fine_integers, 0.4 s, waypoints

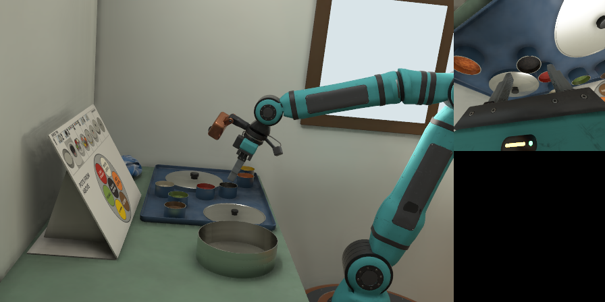R 496 -52 80, 37 -5 -93, 13 99 0, 71. Camera 515 1439 511, 1 -97 -24, -99 -3 10
49551,-5165,7972,1745,27518,-353,7100

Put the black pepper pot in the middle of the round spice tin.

50739,-5384,3544,1630,27523,-314,7100
